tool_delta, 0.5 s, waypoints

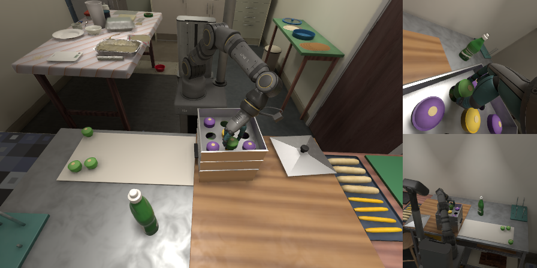R 124 472 413, 0 100 0, -88 0 -48, 27, tips 13 12 104, 12 65 105, 5 38 54. Base. Camera 1554, 3 73 68, 100 -4 0

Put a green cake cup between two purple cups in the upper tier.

R502499525500500500485t500507499i501493499m500500500 B500500500
